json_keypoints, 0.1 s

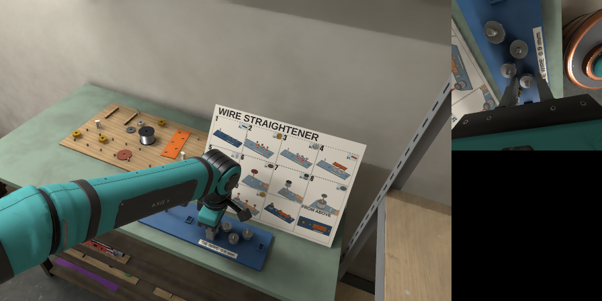R 447 -359 37, 0 0 -100, -93 37 0, 35. Camera -41 -347 763, 74 -4 -67, 1 -100 7
{"arm": {"points": [447.3, -359.0, 157.1, 472.6, -368.8, 37.1, 421.5, -348.7, 37.2]}}

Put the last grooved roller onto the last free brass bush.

{"arm": {"points": [451.9, -356.0, 183.7, 477.2, -365.8, 63.7, 426.1, -345.7, 63.8]}}
